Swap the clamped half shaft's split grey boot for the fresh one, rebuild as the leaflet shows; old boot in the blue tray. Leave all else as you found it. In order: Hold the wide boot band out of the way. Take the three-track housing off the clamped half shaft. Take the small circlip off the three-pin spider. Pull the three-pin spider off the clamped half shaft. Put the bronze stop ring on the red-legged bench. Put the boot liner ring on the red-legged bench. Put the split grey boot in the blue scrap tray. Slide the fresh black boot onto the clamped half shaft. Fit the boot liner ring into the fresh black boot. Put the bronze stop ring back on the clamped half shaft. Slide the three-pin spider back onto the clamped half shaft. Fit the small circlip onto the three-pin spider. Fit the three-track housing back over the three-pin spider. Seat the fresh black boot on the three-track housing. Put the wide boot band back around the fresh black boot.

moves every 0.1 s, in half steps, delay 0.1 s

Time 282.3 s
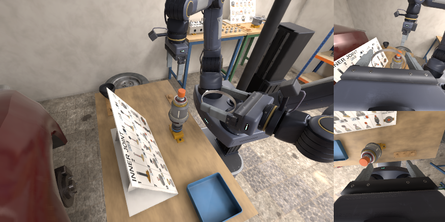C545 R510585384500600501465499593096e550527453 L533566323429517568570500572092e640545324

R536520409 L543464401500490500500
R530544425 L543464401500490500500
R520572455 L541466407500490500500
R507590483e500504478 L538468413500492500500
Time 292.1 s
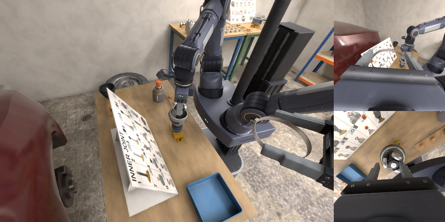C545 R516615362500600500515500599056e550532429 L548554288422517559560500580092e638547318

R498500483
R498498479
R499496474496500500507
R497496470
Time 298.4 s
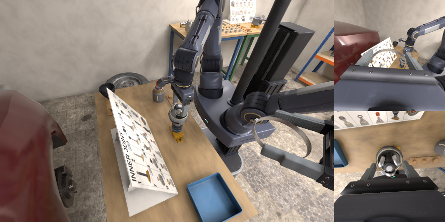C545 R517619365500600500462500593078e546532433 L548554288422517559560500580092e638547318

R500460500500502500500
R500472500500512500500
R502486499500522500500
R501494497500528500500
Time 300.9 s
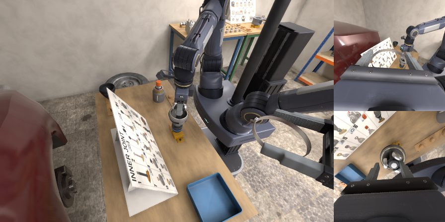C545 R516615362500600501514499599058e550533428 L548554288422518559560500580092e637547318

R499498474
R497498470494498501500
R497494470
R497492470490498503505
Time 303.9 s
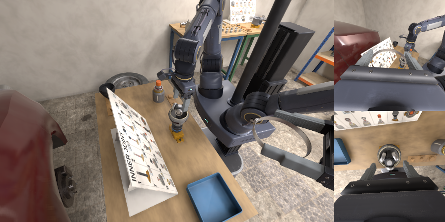C545 R517611365500600500462500592079e547531435 L548554288422517559560500580092e638547318

R499530503
R501532502
R501526502
R502520504498500501472
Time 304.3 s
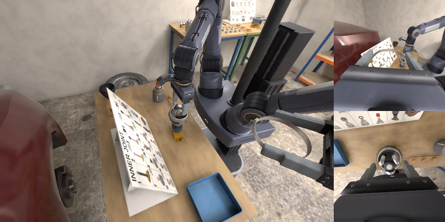C545 R516617365500600500463500593079e546532433 L548554288422517559560500580092e638547318

R502510504
R501504502
hold
R501500502
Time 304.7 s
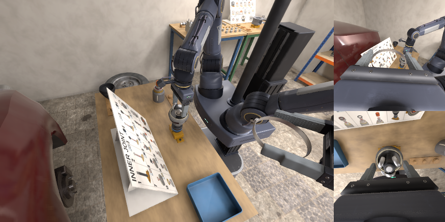C545 R516619365500600500463500593075e546532433 L548554288422517559560500580092e638547318

hold
hold
hold
hold
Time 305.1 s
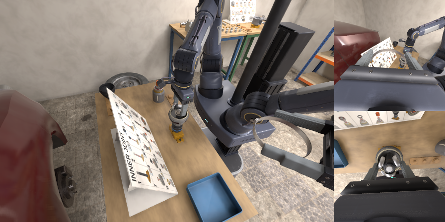C545 R517619365500600500462500593064e546532433 L548554288422517559560500580092e638547318

hold
R499494503
R499492503
R499490503
hold
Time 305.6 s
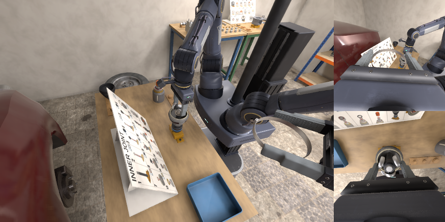C545 R517619365500600500462500593064e546532433 L548554288422517559560500580092e638547318

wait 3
R499494503
R499498503500500500514
hold
R499500503
hold
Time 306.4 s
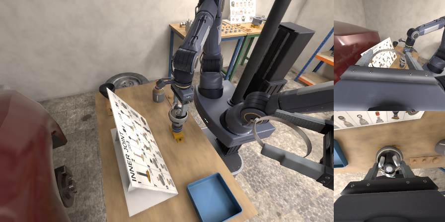C545 R517619365500600500462500593064e545532433 L548554288422518559560500580092e638547318

hold
hold
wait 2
R503484501
R503468501500500500478
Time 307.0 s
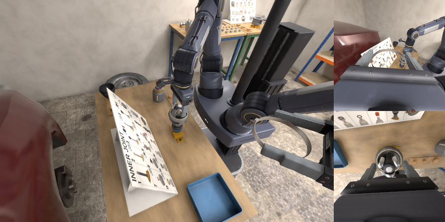C545 R516619366500600500462500593078e545532433 L548554288422517559560500580092e638547318

R501458502498502501500
R501460502
R501472502500512500500
R502488499500522500500
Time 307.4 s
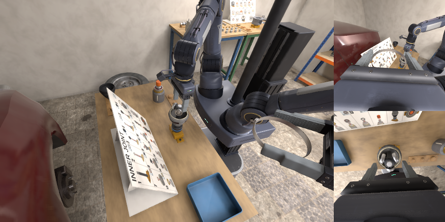C545 R516611365500600499464501593065e547531435 L548554288422517559560500580092e638547318

R501494497500530500500
R501494497500534500500
R501494497500536500500
R501494497500536500500
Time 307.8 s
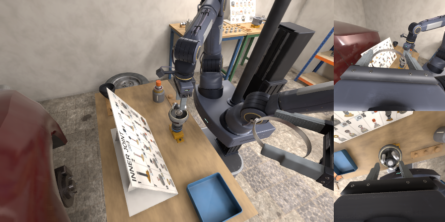C545 R516610365500600500482500598056e548531434 L548554288422517559560500580092e638547318

R501494497500534500500e514502487
R501496497500530500500
R501496497500524500500
R500496500500516500500
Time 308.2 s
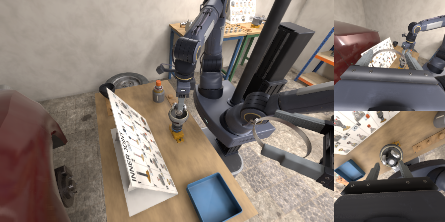C545 R516609363500600500509500600056e550531432 L548554288422517559560500580092e638548318

R501498502500508500500
hold
hold
R499512503
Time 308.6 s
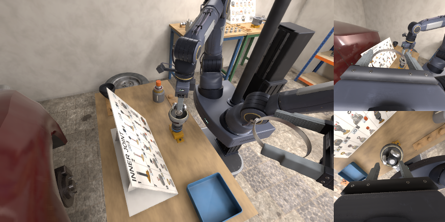C545 R516609363500600500514500599056e551531431 L548554288422517559560500580092e637548318

R499524503
R502530504500502500500
R501522502
R501512497
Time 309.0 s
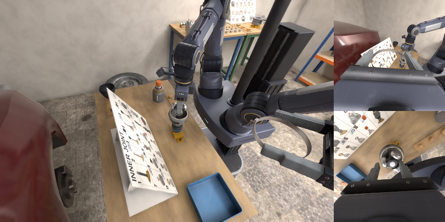C545 R516614363500600500515500599056e550532430 L548554288422518559560500580092e637548318

R499504494
R499500489
R498498487
R498498483
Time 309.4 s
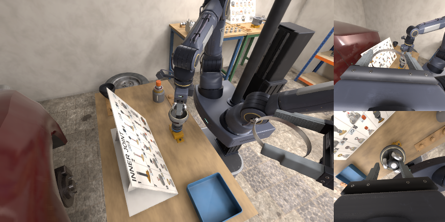C545 R516615362500600501515499599057e550533428 L548554288422518559560500580092e637548318

R498498479
R499498474
R499498470494498501507
R499494470
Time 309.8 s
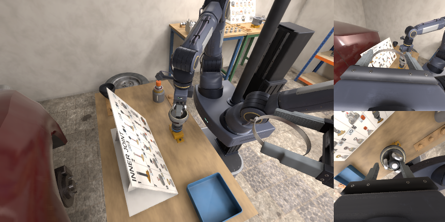C545 R516616362501600504515496599061e549534426 L548554289422518560560500580092e637548318

R499492471
R499490471488500503500
R499490476
hold
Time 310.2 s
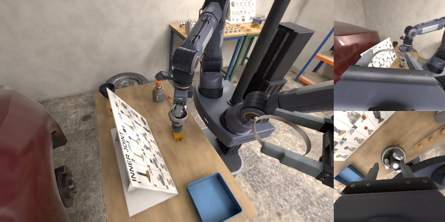C545 R516615361501600504515496599062e549534425 L548554289422518559560500580092e637548318

hold
R502488486
R504488498
R505482506
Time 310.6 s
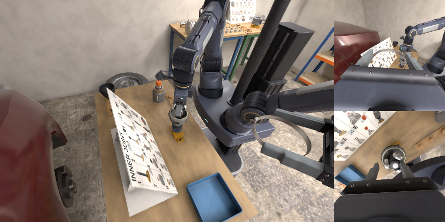C545 R516615362500600503515497599059e549534426 L548554288422518559560500580092e638548318

R503480512
R502476517
R502472513
R503480505
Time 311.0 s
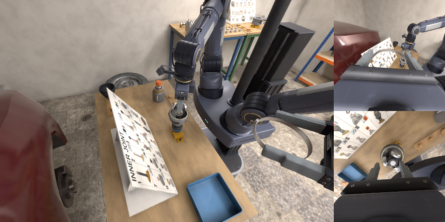C545 R516610363500600500515500599056e551532430 L548554288421517559560500580092e638548318

hold
hold
R499514503500496500500
R499526503500494500500
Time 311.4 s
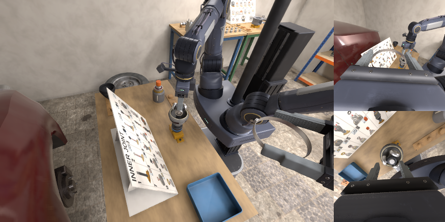C545 R516609363500600500515500599056e551531431 L548554288422517559560500580092e638548318

R501532502500494500500
R503526501
R501514497500498500500
R499504494
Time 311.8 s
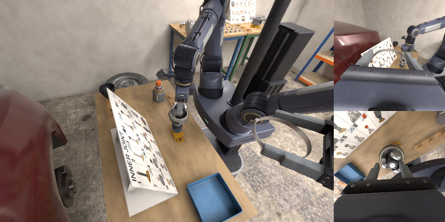C545 R516615363500600500511500599056e550532430 L548554288422518559560500580092e638548318

R499500489
R500500487
R499498480
R499498476
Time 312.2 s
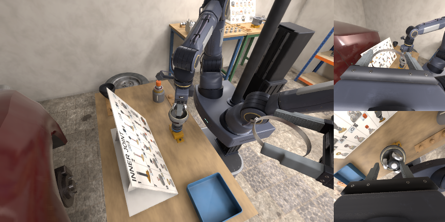C545 R516616362500600502511498599059e549533428 L548554288422518559560500580092e637548318

R499498471
R499498467
R499496465
R498494468489498501504
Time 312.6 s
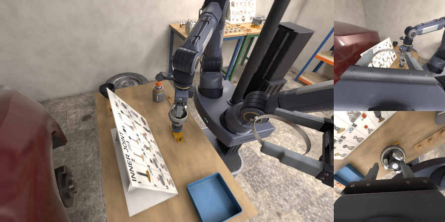C545 R516616362501600505512495599063e549534425 L548554289422518559560500580092e637548318

R498490468487498502490
R498488468
hold
R499488465487498504496
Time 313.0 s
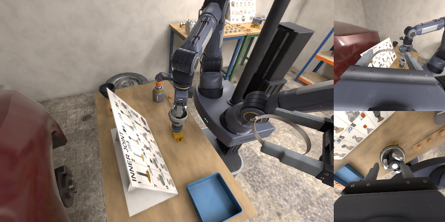C545 R516616362502600506511494599060e549535425 L548554289422518559560500580092e637548318

hold
hold
hold
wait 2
R500488478
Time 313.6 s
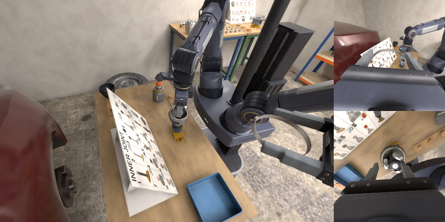C545 R516616362501600505511495599063e549534425 L548554289422518559560500580092e637548318

R500486491
R503480501
R503478512
R504474513496500500500
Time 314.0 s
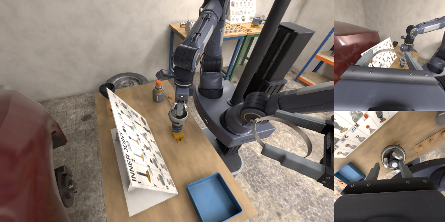C545 R516614362500600502511498599056e550533428 L548554288421517559560500580092e638548318

R501470511
R500478504
R502490504
R502498504
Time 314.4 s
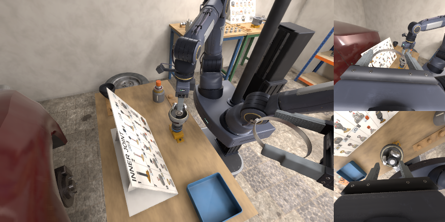C545 R516609363500600500511500599056e550531431 L548554288421517559560500580092e638548318

hold
R501502502
R501512502
R502524504500498500500
R502526504
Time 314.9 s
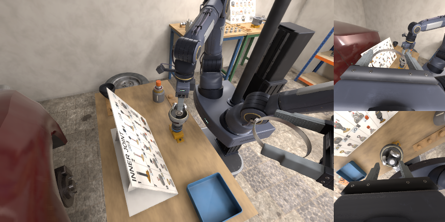C545 R516610363500600500511500599056e550531431 L548554288422517559560500580092e638548318

R503522501500498500500
R501512497
R500504491
R498498487
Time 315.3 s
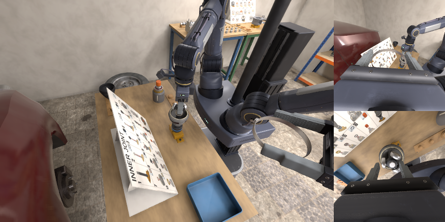C545 R517615363500600500509500600056e550532430 L548554288422518559560500580092e638548318

R500498487
R498500483
R498500479
R498500472
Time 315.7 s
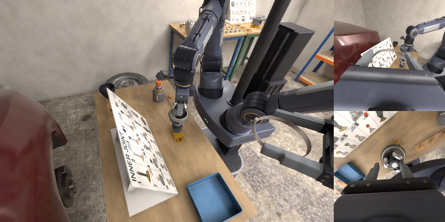C545 R516615362501600502510498600059e549533427 L548554288422518559560500580092e637548318

R498498468
R498496468
R498494468
R499490470
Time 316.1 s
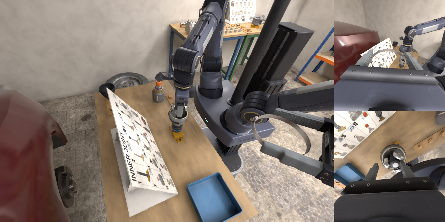C545 R516615361501600505510495599062e549535425 L548554289422518559560500580092e637548318

R499488470488498503504
hold
hold
hold
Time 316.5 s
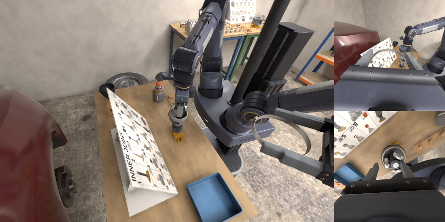C545 R516615361501600505510495599063e549534425 L548554289422518559560500580092e637548318

hold
R499488470487498502490
hold
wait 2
R500488482
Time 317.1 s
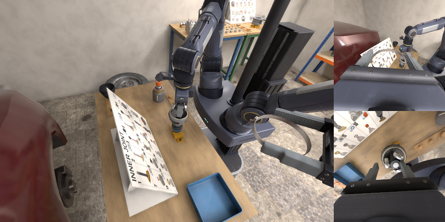C545 R516615361501600504510495599063e549534425 L548554289422518559560500580092e637548318

R501486493488498503497
R502482504
R503482510492498502522
R502486519496490500500
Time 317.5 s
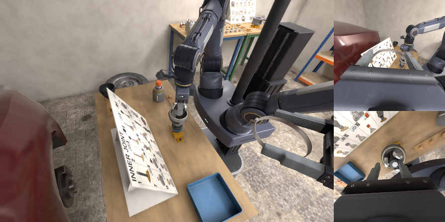C545 R516613361500600501509499600053e549533428 L548554288421517559560500580092e638548318

R501490515498480501500
R501492511500472500500
R502496508500466500500
R502496508500462500500
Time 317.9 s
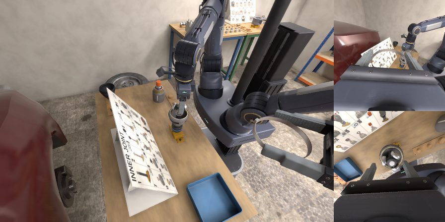C545 R516611364500600500497500600078e549531432 L548554288421517559560500580092e638548318

R502496508500462500500
R501496506500464500500
R501498506500468500500
R503498505500476500500
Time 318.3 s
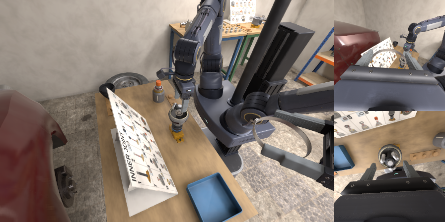C545 R517611365500600500470500595078e548531434 L548554288422517559560500580092e638548318

R503498505500484500500
R500498504500492500500
hold
hold
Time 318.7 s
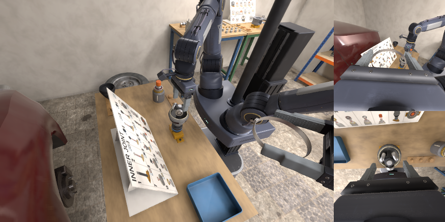C545 R517611366500600500458500591078e547531435 L548554288422517559560500580092e637548318

hold
R500510500
R500522500
R500530500
R501532502
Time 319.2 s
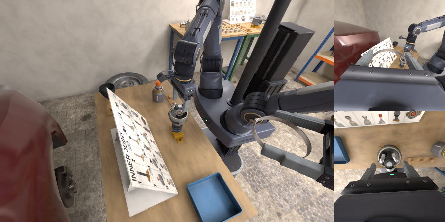C545 R516613365500600500458500591078e546532434 L548554288422517559560500580092e638548318

R501528502
R502520504500498500473
R502510504
R501504502
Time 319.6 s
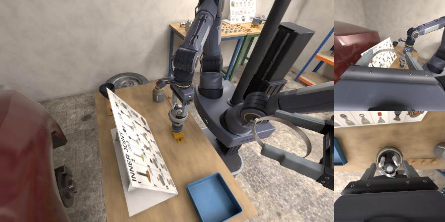C545 R516618365500600500458500591078e545532433 L548554288422517559560500580092e637548318

hold
hold
hold
hold
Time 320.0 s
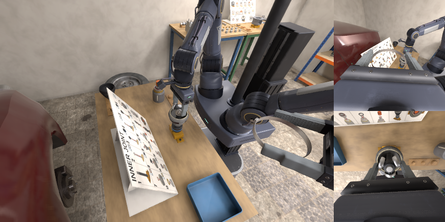C545 R516619365500600500457500591064e545533432 L548554288422517559560500580092e637548318

hold
hold
R501484502
R501466502
R500440504
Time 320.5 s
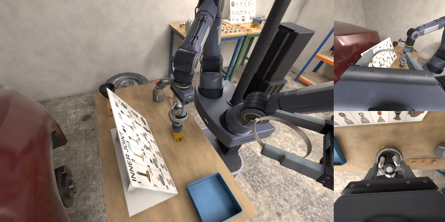C545 R516619365500600501458500591064e545532433 L548554288422517559560500580092e637548318

R495428513
R482446545
R470478579
R463514598
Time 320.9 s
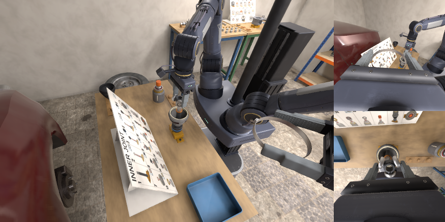C545 R515607368500600500457500590064e547530438 L548554288422517560560500580092e637548318

R463536593
R467560583500502500500
R471576574
R475588563
